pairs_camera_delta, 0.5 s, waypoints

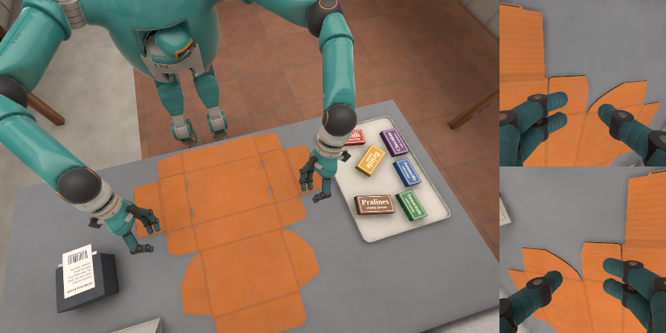R -267 192 630, 32 66 68, -14 -68 72, 40, tips 0 -29 146, 12 28 147, -12 28 147. L 180 74 678, -10 76 64, 33 63 -70, 30, tips 0 24 146, 12 -23 147, -12 -23 147. Base. Camera 753, -1 -40 -92

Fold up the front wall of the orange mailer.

R: position x=+1 y=+36 z=+63 rotation rx=-0.2 ry=+0.6 rz=-0.3 grip=+1 thumb thumb_x=+0 thumb_y=+0 thumb_z=+0 index index_x=+0 index_y=+0 index_z=+0 middle middle_x=+0 middle_y=+0 middle_z=+0 | L: position x=+4 y=+36 z=+62 rotation rx=-0.1 ry=+0.0 rz=-0.1 grip=-1 thumb thumb_x=+0 thumb_y=+0 thumb_z=+0 index index_x=+0 index_y=+0 index_z=+0 middle middle_x=+0 middle_y=+0 middle_z=+0 | base forward=+0 left=+0 turn_left=+0.0
